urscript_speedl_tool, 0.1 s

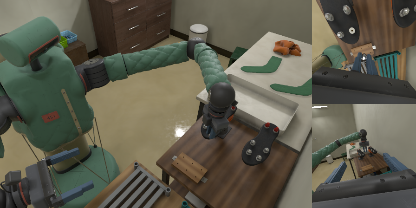R -192 521 295, 85 7 52, 52 -9 -85, 110. L 226 703 553, 0 100 -1, 31 -1 -95, 15. Camera 928, 0 70 72, 100 -1 0

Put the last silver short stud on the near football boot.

speedl(in_tool([0.000, 0.000, 0.001, 0.00, 0.00, 0.00]), a=5) # right
rq_move(0) # right
speedl(in_tool([0.150, -0.077, 0.016, 0.02, 0.04, -1.99]), a=5) # left
rq_move(240) # left
